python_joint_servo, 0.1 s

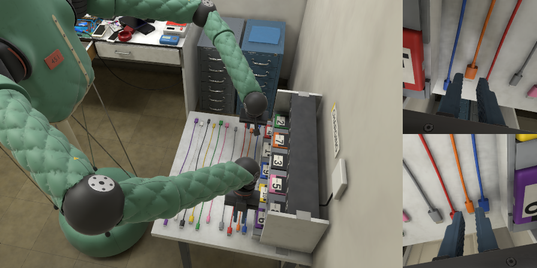R joints 92 34 -123 90 -100 72 -32, 824 -261 45, 1 -31 -95, 100 3 0, 16. L joints 70 33 -91 89 -116 93 -30, 812 176 38, -1 31 -95, -100 -2 0, 20. Torso joints 790. Base. Camera 842 -772 1080, -17 63 -76, 97 23 -3
right.servo_j([1.607, 0.598, -2.151, 1.571, -1.741, 1.263, -0.557])
right.gripper.move(0.016)
left.servo_j([1.224, 0.578, -1.589, 1.558, -2.027, 1.631, -0.518])
left.gripper.move(0.020)
torso.move(0.790)
base.move(0.000, 0.000, 0.000)

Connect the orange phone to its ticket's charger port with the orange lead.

right.servo_j([1.591, 0.582, -2.150, 1.562, -1.748, 1.257, -0.546])
left.servo_j([1.212, 0.572, -1.595, 1.544, -2.038, 1.616, -0.520])
